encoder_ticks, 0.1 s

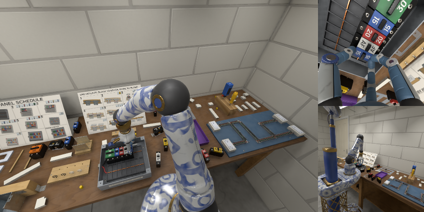R joints -8 30 25 112 -19 41 44, 440 204 963, 3 1 -100, 100 1 3, 26, tips 0 -48 148, 6 5 146, -6 5 146. Torso joints 593. Base. Camera 20 130 1625, 72 -18 -67, -25 -97 0
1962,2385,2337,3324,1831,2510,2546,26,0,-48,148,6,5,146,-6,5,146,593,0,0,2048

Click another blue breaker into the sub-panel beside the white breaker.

1962,2391,2334,3319,1828,2509,2545,11,0,-18,141,-5,-13,135,5,-13,135,593,0,0,2048
